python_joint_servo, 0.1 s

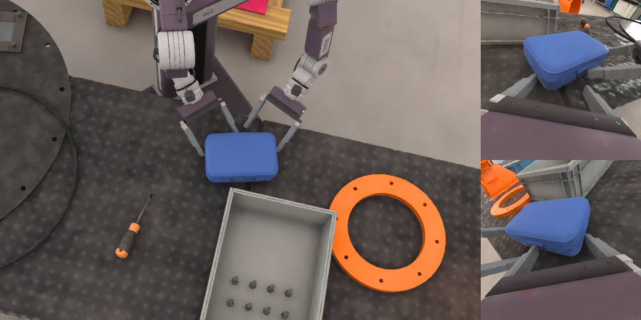R joints 26 79 134 154 85 -8, 434 -245 37, 82 8 -56, 1 -99 -14, 110. L joints -15 78 90 117 50 12, 487 -117 33, 27 -79 -56, -95 -31 -2, 110. Torso joints 844. Camera 999 -709 1576, -28 29 -91, 55 83 9
right.servo_j([0.460, 1.379, 2.342, 2.685, 1.486, -0.132])
right.gripper.move(0.110)
left.servo_j([-0.268, 1.362, 1.574, 2.034, 0.878, 0.201])
left.gripper.move(0.110)
torso.move(0.844)

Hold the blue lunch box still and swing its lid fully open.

right.servo_j([0.497, 1.367, 2.309, 2.580, 1.430, -0.076])
left.servo_j([-0.277, 1.386, 1.526, 1.953, 0.877, 0.259])
